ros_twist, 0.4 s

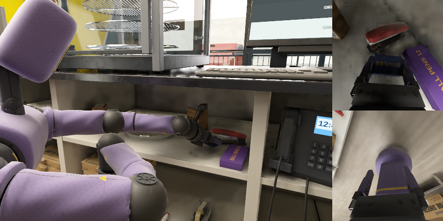R 326 27 568, 0 0 -100, 0 -100 0, 68. L 711 198 649, 84 26 -48, 30 -95 -1, 59. Camera 287 -501 959, 32 92 -24, 94 -33 -1

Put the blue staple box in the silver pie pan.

right_twist: {linear: {x: 0.000, y: 0.000, z: 0.000}, angular: {x: 0.00, y: 0.00, z: 0.00}}
right_gripper: {position: 0.068}
left_twist: {linear: {x: -0.001, y: 0.001, z: 0.035}, angular: {x: 0.00, y: 0.00, z: 0.00}}
left_gripper: {position: 0.050}
